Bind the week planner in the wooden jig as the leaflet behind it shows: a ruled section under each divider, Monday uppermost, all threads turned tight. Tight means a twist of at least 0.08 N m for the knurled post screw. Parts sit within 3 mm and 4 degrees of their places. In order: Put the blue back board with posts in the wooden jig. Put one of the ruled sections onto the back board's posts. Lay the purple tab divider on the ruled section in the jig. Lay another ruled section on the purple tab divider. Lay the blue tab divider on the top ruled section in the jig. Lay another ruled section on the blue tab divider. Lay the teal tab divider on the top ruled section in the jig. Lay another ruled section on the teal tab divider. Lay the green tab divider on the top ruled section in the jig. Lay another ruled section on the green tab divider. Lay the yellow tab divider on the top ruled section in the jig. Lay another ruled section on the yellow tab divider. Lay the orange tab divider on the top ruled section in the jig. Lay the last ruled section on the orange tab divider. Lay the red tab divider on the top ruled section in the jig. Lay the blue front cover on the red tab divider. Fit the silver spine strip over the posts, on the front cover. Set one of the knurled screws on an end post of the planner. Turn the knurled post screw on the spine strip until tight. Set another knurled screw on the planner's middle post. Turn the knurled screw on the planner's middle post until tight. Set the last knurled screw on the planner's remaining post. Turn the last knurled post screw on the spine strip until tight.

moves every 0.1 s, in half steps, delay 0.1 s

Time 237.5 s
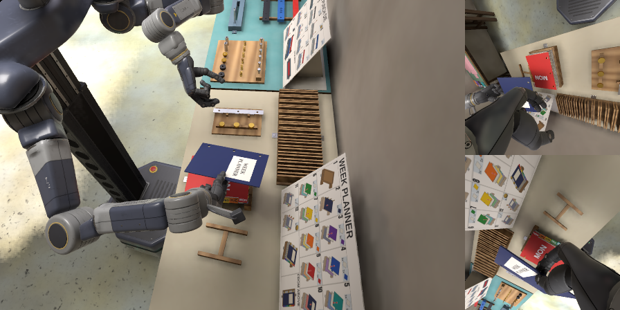C557 R482678345524522594496597478000t515539624i523552625m507552625r490543556l478542551e397666310 L481661414587549502535435568054t515487625i524418626m506418626r490460566l479461559e473636497

R468600517514482496500e479542525 L516536543487482530500t500516498m500484499
R479588525509488496500 L516538545487482530500
R488570527505494497500 L516540545486482531500
R497544521 L517542543485482529500
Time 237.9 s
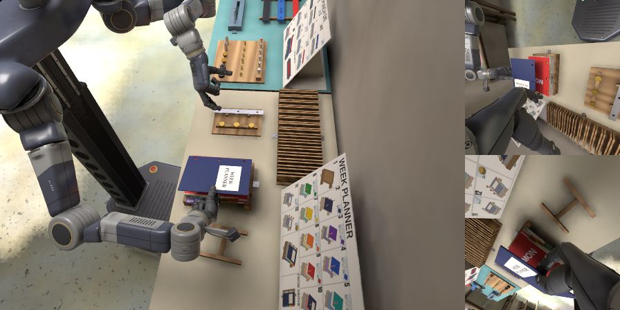C557 R475699348512510599502599489000t515539624i523552625m507552625r490543556l478542551e391676316 L484670424573568508538450578096t515511623i524394624m506394625r490460566l479461559e465647509

R499524512 L517544543487482528500
L516546543487482530500
R498502501 L516546545487482530500
R498498501 L516546545487482530500
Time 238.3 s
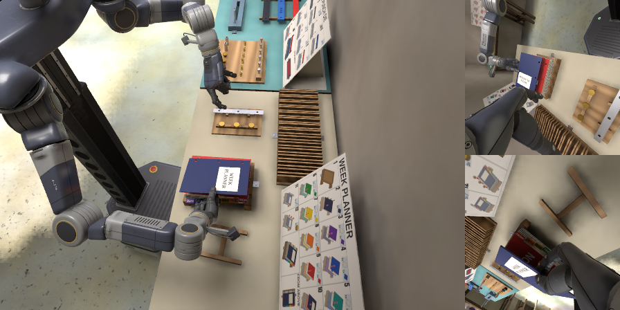C557 R474706351511509599502599490000t515539624i523552625m507552625r490543556l478542551e390679318 L487681433554584508536468588096t515512623i524394624m506394625r490460566l479461559e453658518

L516548545487482530500
L518550544487482530500
L518552544487482530500e466526507
L516554543487482530500e471522504
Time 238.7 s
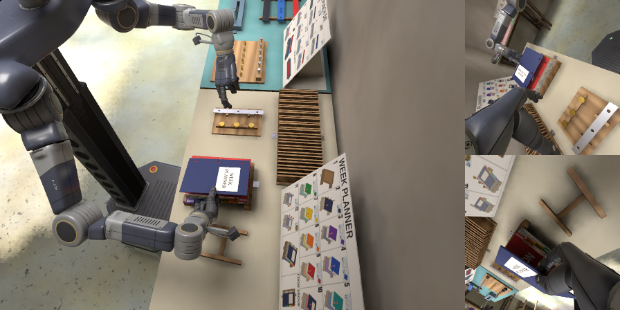C557 R474706351511510599502599490000t515539624i523552625m507552625r490543556l478542551e390679318 L490692442533594505529485595096t515512623i524394624m506394625r490460566l479461559e443667521

L516554545487482530500
L516554543487482530500
L516550539488482527500
L512536530491488519500
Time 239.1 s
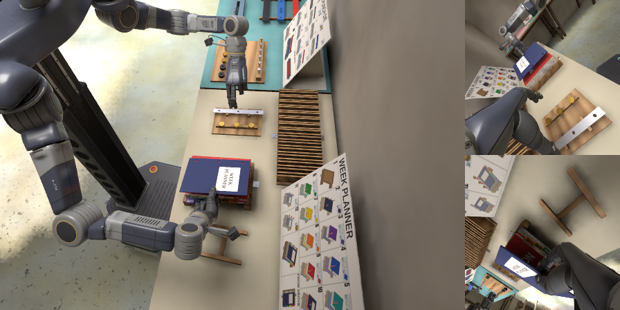C557 R474706351511510599502599490000t515539624i523552625m507552625r490543556l478542551e390679318 L493704452510600498518500598096t515512623i524394624m506394625r490460566l479461559e437672521

L507522519494492511500
L502510510498496505500
hold
hold
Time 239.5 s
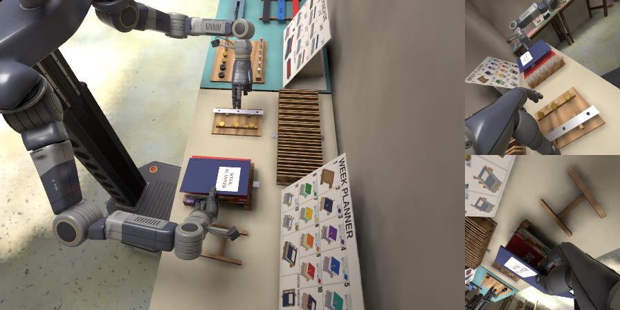C557 R475706351511510599502599490000t515539624i523552625m507552625r490543556l478542551e390679318 L495710456499600493510507599096t515512623i524394624m506394625r490460566l479461559e435674520

hold
Li499500500m500501500
Li497500500m499515500
Li494500500m499547485
Li493501500m499554465
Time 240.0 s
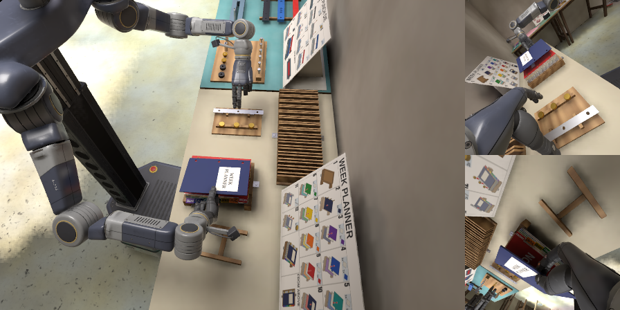C557 R475706351511510599502599490000t515539624i523552625m507552625r490543556l478542551e390679318 L495710456499600494510506599096t515512623i523394624m506398625r490460566l479461559e436674520

Lm501540454
Lm500517466
Lm501505484
Li499500500m501501495
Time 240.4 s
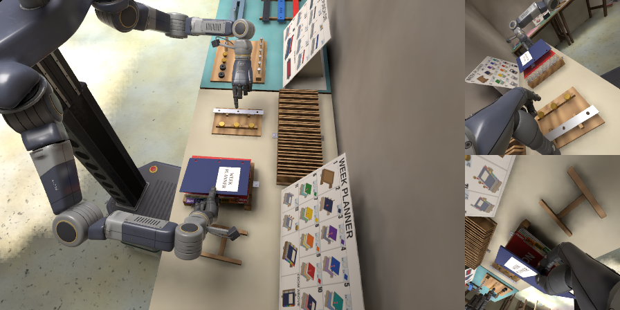C557 R475706351511510599502599490000t515539624i523552625m507552625r490543556l478542551e390679318 L495710456499600494510506599072t515512623i516395624m506455580r490460566l479461559e436674520

hold
R499500507498498501500 L497500499t500492501i499508501m500500499
R502504519497498503500 L498502501t500488501i500511501
R504506527497498503500 L498508501t500487501i500513501
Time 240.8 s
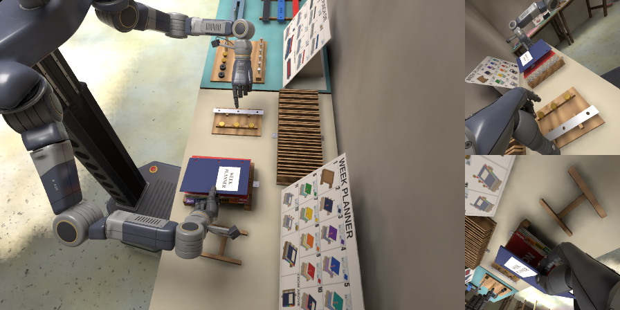C557 R475706352510511599502599489000t515539624i523552625m507552625r490543556l478542551e391679318 L495710456499600494510506599064t515507624i515400625m506456575r490460566l479461559e436674520

R503506530497496503500 L498512501t500489497i500513491
R501508522497496503500 L497514499t500489491i500513486
R500508509 L497514499t501487483i501511484
R498510501 L498514501i502510491
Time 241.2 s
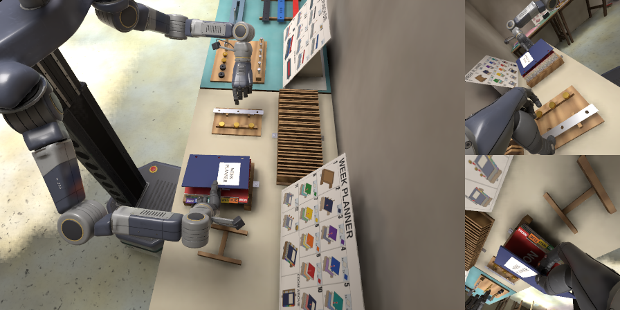C557 R476708357508513599499599487000t515539624i523552625m507552625r490543556l478542551e393680319 L495713456499600494511506599038t516491619i515419614m506456574r490460566l479461559e435675519

R498510501 L498514501t500489491i501508496
R498508501 L498514501t499497497i500503499
R497506499500502500500 L498516501t500497499i500502500e500498500
R497504499500506500500 L498516501t501497500i500501500
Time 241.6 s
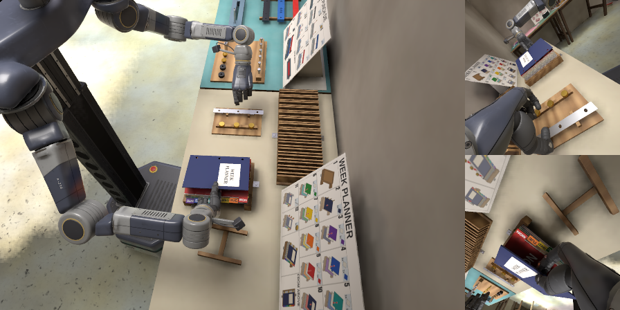C557 R476710357508513599499599487000t515539624i523552625m507552625r490543556l478542551e393680320 L495716456499600494510506599024t516481607i517427608m506456574r490460566l479461559e434677519

R496500500500506500500t501519493i498491497m498490495 L498514501t501498499i501504499
R496498500500506500500 L497514499t500499500i500501500
R497498499500506500500 L497516499t500498499i500503499
L498514501t500499500i500499500
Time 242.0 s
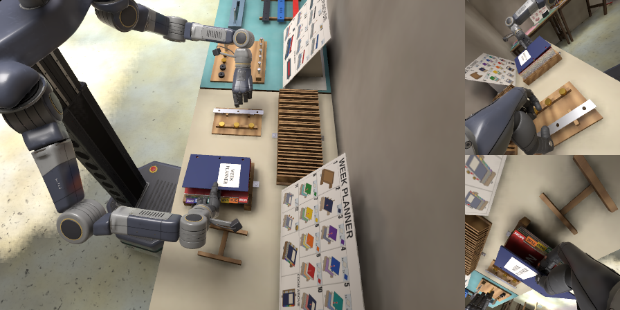C557 R475711357513513598498599487000t515539624i523552626m505552625r490543556l478542551e391681320 L495720456499600494510506599020t517479606i517430607m506456574r490460566l479461559e434677518

R498500501500498500500i498491496m500491495 L498510501
R498500501500496500500 L497508499
R498498501500496500500
hold
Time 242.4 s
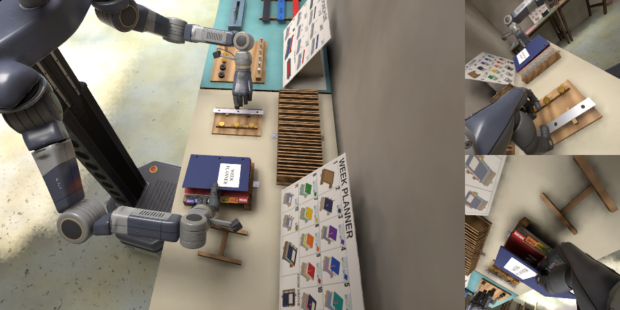C557 R475711357512513598498599487000t515539624i523552625m505552625r490543556l478542551e391681321 L495722456499600494510506599019t517477606i517429607m506456574r490460566l479461559e433678518

hold
hold
R498492501e503492492
R498486501 L498500501
R498482501
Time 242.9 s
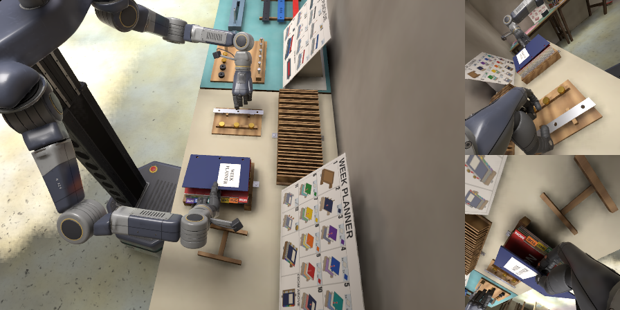C557 R476710357511513599498599487000t515539624i523552625m505552625r490543556l478542551e392680320 L495722456499600494510506599019t517477606i517429607m506456574r490460566l479461559e433678518

R498480501
R498486501
hold
hold
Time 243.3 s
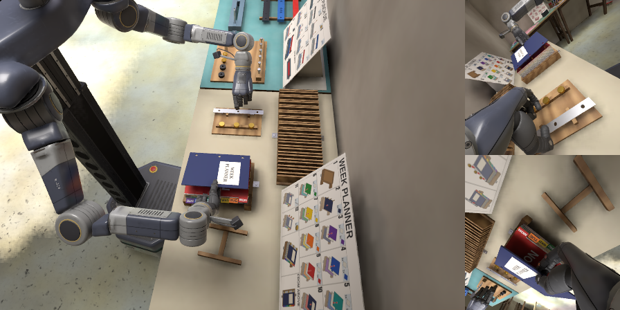C557 R476707357511513598498599487000t515539624i523552625m505552625r490543556l478542551e392679319 L495723456499600494510506599019t517477606i517429607m506456574r490460566l479461559e433678518

R497500499499498498500
R499502498497498497500
R500502500497498497500
R498502501497498497500
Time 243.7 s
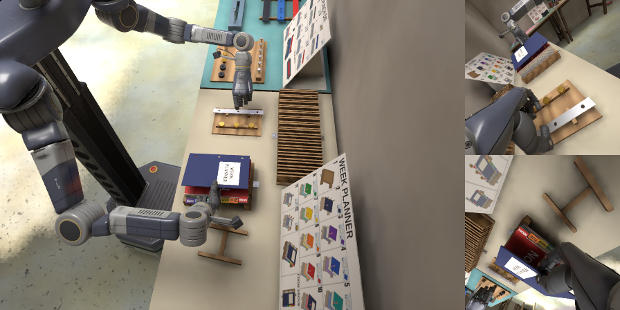C557 R476707357510514598499599486000t515539624i523552625m505551625r490543556l478542551e392679319 L495723456499600494510506599019t517477606i517429607m506456574r490460566l479461559e433678517

R498504501
R498508501
R498510501
R497510499
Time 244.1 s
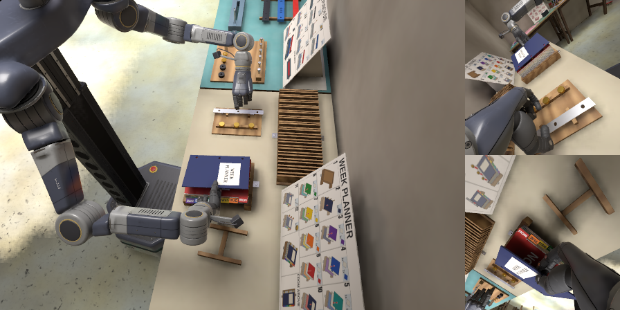C557 R476709357510516598501599484000t515539624i523552625m505552625r490543556l478542551e392679319 L495723456499600494510506599019t517477606i517429607m506456574r490460566l479461559e433678518

R497508499500502500500
R497504499500504500500
R497500499500506500500
R496500500500506500500
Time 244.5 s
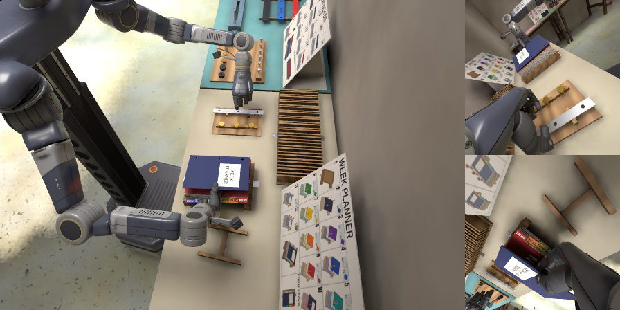C557 R476710357511516598500599484000t515539624i523552626m505551625r490543556l478542551e391680320 L495723456499600494510506599019t517477606i517429607m506456574r490460566l479461559e433678518

R496500500500506500500
hold
R498498501
R500498500500496500500
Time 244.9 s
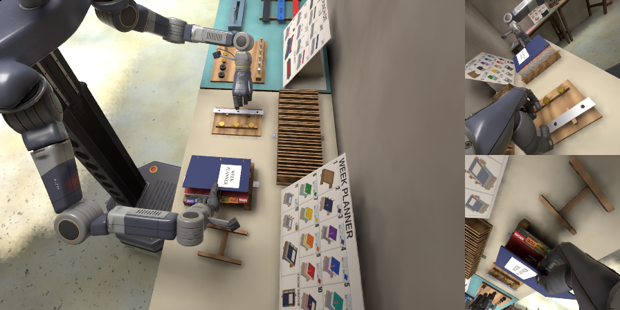C557 R476711357515516598500599484000t515539624i523552625m505551625r490543556l478542551e390681320 L495723456499600494510506599019t517477606i517429607m506456574r490460566l479461559e433678518

hold
R498498501500496500500
hold
hold
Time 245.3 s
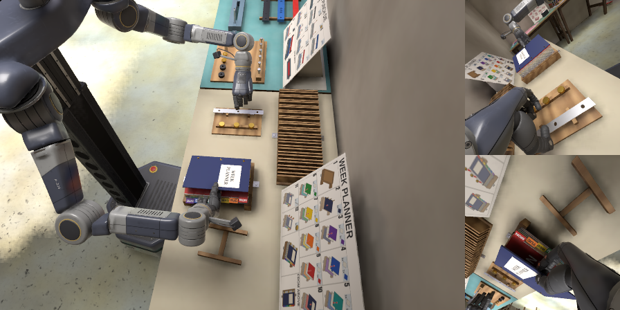C557 R476711357512516598500599484000t515539624i523552625m505552625r490543556l478542551e391681320 L495723456499600494510506599019t517477606i517429607m506456574r490460566l479461559e433678517

R499498503494500501500t500514495i499492497m501494497 L498502501
R500498504485500505500t500505498i500497499m500498499 L498506501
R500498504474500505500t500499500i500501500m499501500 L498512501
R497498503468500506500t500498500i499502500m499502500 L498518501
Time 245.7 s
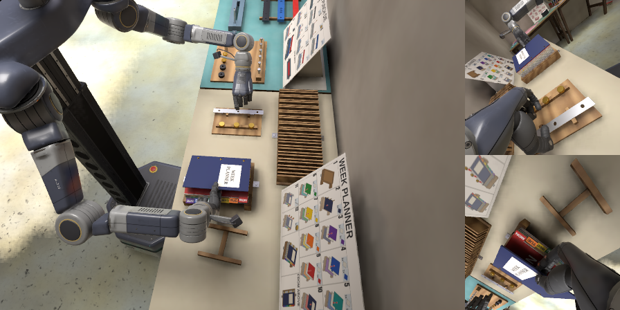C557 R476711357512522597498598478000t515538624i524552626m506552625r490543556l478542551e391680319 L495723456499600494510506599019t517477606i517429607m506456574r490460566l479461559e433678517

R497498499465500505500t500497500i499504500m500503500e515474480 L498520501
R498500490464500503500t500496500i500504500m500504500 L498520501
R495504480470500503500i500506500m500505500r500498504l500498504 L497518499
R495506476478500504500i500505500m501505500r500499503l500499503 L497514499
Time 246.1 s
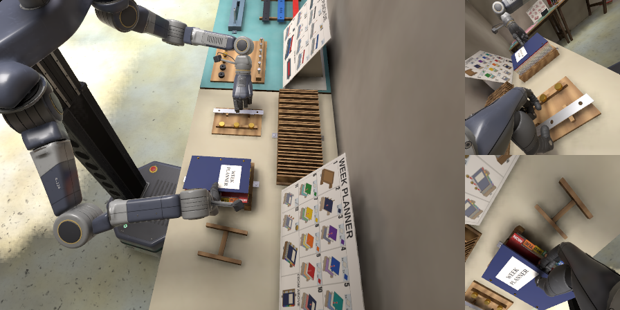C557 R476712356510546588495589454006t515535624i523556626m505556625r490543556l478542551e394675315 L495728456499600494510506599019t517477606i517429607m506456574r490460566l479461559e432680516

R495506469487500501500t500491500i500511500m501511500r500498507l501498505 L497508499
R493504466r500499504l500500503
R494500468r500500504l500500503 L498500501
R495496474502500499500r500500502l500500502
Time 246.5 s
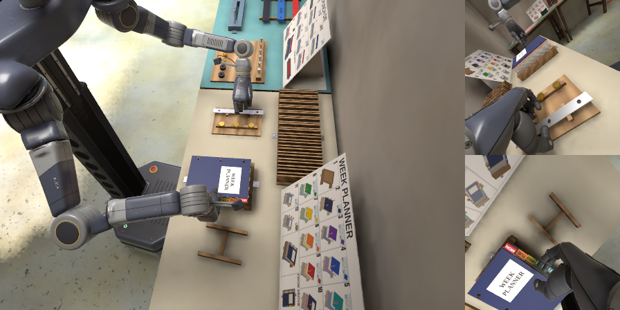C557 R475714349510555583494583445024t515527624i523566626m506566625r490541562l478540556e394673314 L495730456499600494511506599019t517477606i517429607m506456574r490460566l479461559e432681516

R496498486m501501500r500500502
Rr500500502l501500501
Rr500500502l501500501
R498498501r500499501
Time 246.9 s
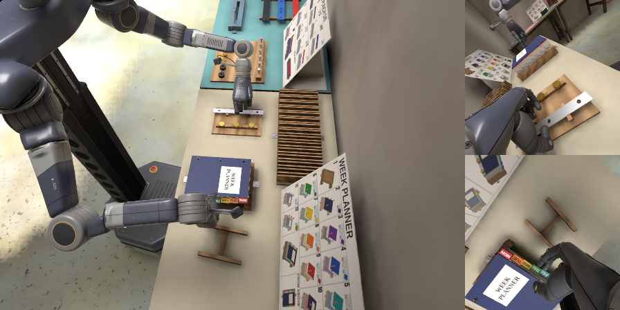C557 R474713346510554583494584446029t514525624i523568626m507569625r490541565l478540558e393673313 L495730456499600494510506599019t517477606i517429607m506456574r490460566l479461559e432681516

Rr500499501l500499501
hold
R497498499 L498500501
R497490493 L498508501
R492482484498500501500 L498518501
R488468468496504502500 L498526501
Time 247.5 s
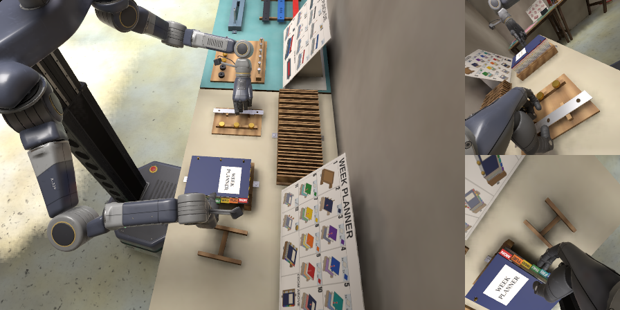C557 R474712345510555583494584446029t514525624i523568626m507569625r490540566l478539559e393673313 L495731456499600494510506599019t517477606i517429607m506456574r490460566l479461559e432681515

R481458454495508503500e486474478 L498528501
R472454445491514504500e478472475 L497522499
R464456442489518505500e472478478 L497514499t500496500i500504500
R460462441486520504500e467482480 L498506501
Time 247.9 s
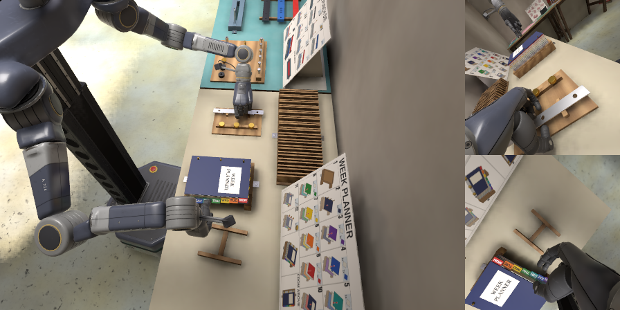C557 R470703334515559579487580442029t514525624i523568626m507569625r490540566l478539559e389668309 L495737456499600494511507599019t517477606i517429607m506456574r490460566l479461559e432682514

R456466443483522506500e465480481 Lt501496500i501505500
R452470443482526508500e460464475 Lt501497500i501505500
R450474444482528508500e455448468
R450478444480528509500e454446471 Lt500498500i500505500
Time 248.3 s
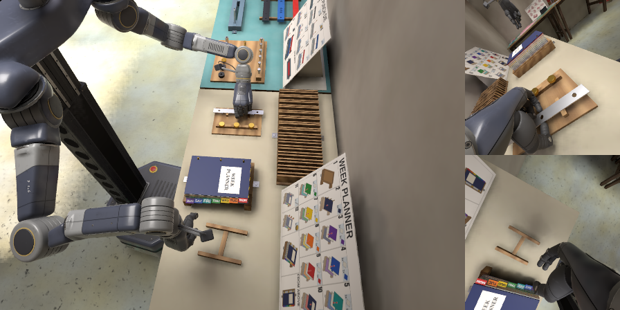C557 R461697321525570567472572436029t514525624i523568626m507569625r490540566l478539559e381663304 L495737456499600494510506599011t517472606i518436607m506457574r490460566l479461559e432682514

R450482448480528509500e459448477 Lt500498500i500505500
R455484455482526508500e461452483 Lt500501500i500501500
R464488464485522505500e471466489 Lt500499499i500501499m500500498r500500498l500499498
R477492478491514504500 L498498501i500501498m500500497r500500497l500500497
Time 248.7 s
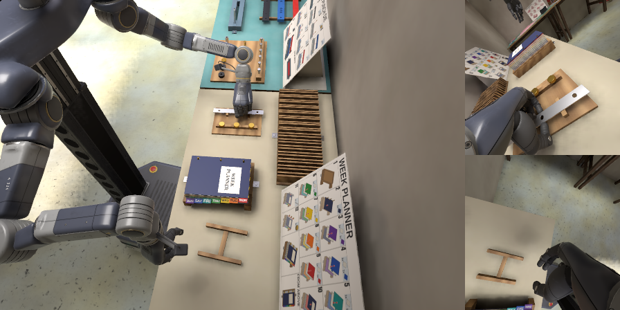C557 R451694309533580550455560434029t514525624i523568626m507569625r490540566l478539559e371651299 L495737456499600494510506599010t517472607i518438608m506457574r490460566l479461559e432682514

R489496490496506502500 L498496501t500496499i500504499m500500497
R495498498498502501500 L499490503m500500497r500500497l500500498
L498486501m500500497r500500497l501499498
L497478499i501504498m500500497e506488508
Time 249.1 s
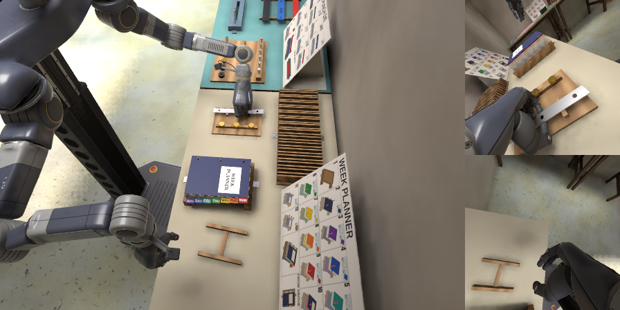C557 R449693307534582546451557435029t514525624i523568626m507569625r490540566l478539559e368649298 L495736456499600494510506599008t517471607i518438608m506456570r491460562l479461556e432682514

L498466496m500500497r499499498l500499498
L495450485
L490440469
L488440455
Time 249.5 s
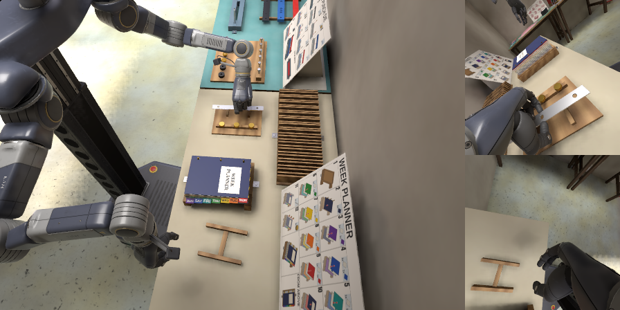C557 R449693307534582546451557434029t514525624i523568626m507569625r490540566l478539559e368649298 L495728454499600494510506599008t518470607i518438608m506456567r490459559l479460554e432680516

L486446445
L484456437e527490492
L482464433e532490488
L483470429e531494481
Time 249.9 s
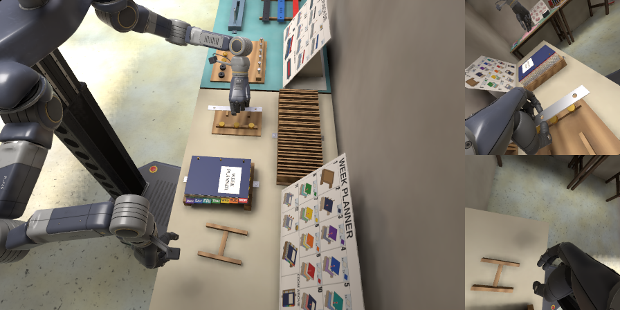C557 R449693307534582546451557434029t514525624i523568626m507569625r490540566l478539559e368649298 L492717441499600494510506599008t518470607i518438608m506456567r490459559l478460554e437678515

L482474427e533496476
L481478425
L481482425
L481484425
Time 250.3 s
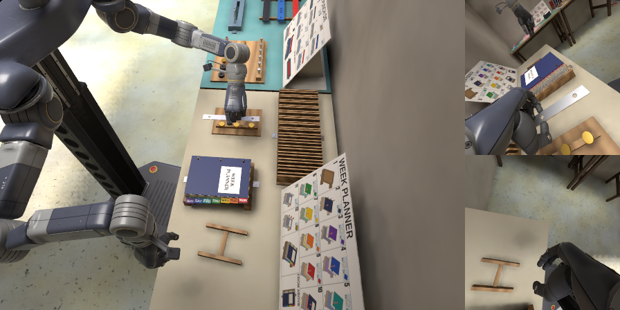C557 R449693307534582546451557434029t514525624i523568626m507569625r490540566l478539559e368649298 L488712425499600494511506599008t518470607i518438608m506456567r490459559l478460554e444677510

L480488423
L480492423e537492461
L481494425e536490459
L481498425e534492454
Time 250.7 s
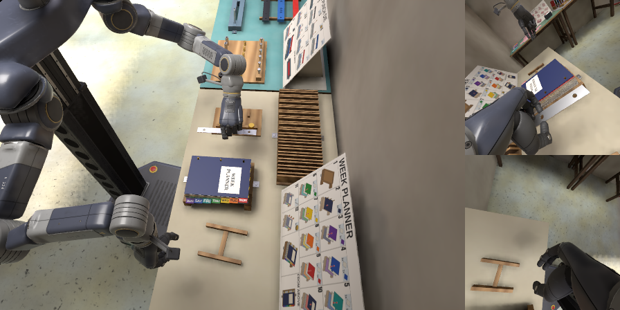C557 R449693307534582546451557434029t514525624i523568626m507569625r490540566l478539559e368649298 L484710408499600495511506599008t518470607i518438608m506456567r490459559l478460554e451676502

L481502425
L481508425
L483512429
L484524441
